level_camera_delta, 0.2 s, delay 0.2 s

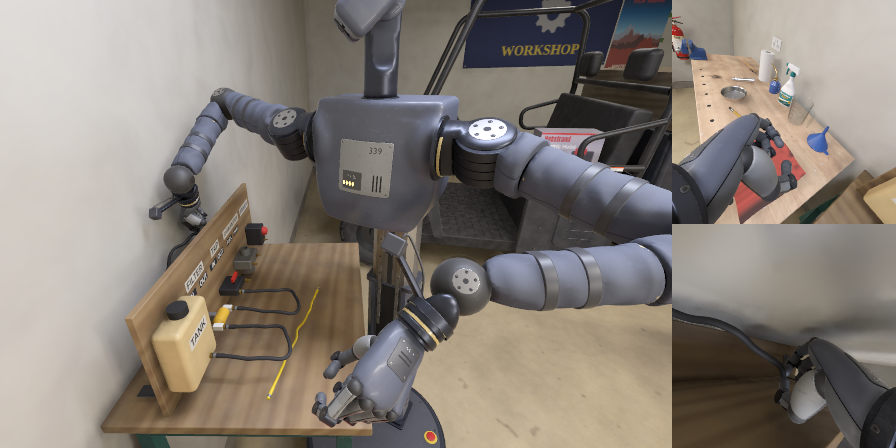R -414 462 888, 45 88 17, -77 28 57, 0, tips 18 39 105, 18 57 109, 7 45 62, -10 43 56, -22 42 51. L -29 372 281, -73 65 21, 28 0 96, 11, tips 18 -29 107, 17 -66 108, 7 -43 75, -10 -40 66, -21 -39 59. Base. Camera 655, -1 44 90, 100 2 0

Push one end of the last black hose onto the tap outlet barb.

R502403497476494504501t504524483i507473478m500500500r500500500l501499500 L500500500t500500500i500500500m500500500r500500500l500500500 B500500500
